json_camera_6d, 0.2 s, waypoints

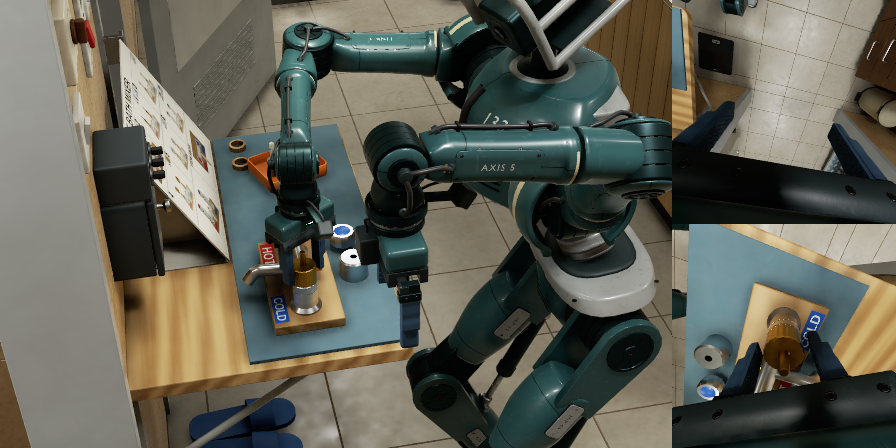R -54 74 1853, 4 81 59, -74 42 -53, 54. L 73 95 1331, 4 80 59, 19 58 -80, 110. Base. Camera 1263, -4 -80 -59
{"right": {"position": [-0.054, 0.074, 1.853], "rotation": [0.673, 0.416, -0.612, -0.739, 0.421, -0.526], "gripper": 0.054}, "left": {"position": [0.073, 0.095, 1.331], "rotation": [0.981, -0.143, 0.129, 0.188, 0.576, -0.795], "gripper": 0.110}, "base": [0.000, 0.000, 0.000]}

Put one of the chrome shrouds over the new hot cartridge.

{"right": {"position": [-0.054, 0.055, 1.839], "rotation": [0.673, 0.415, -0.612, -0.738, 0.420, -0.528], "gripper": 0.054}, "left": {"position": [0.073, 0.095, 1.331], "rotation": [0.981, -0.143, 0.129, 0.188, 0.576, -0.795], "gripper": 0.110}, "base": [0.000, 0.000, 0.000]}
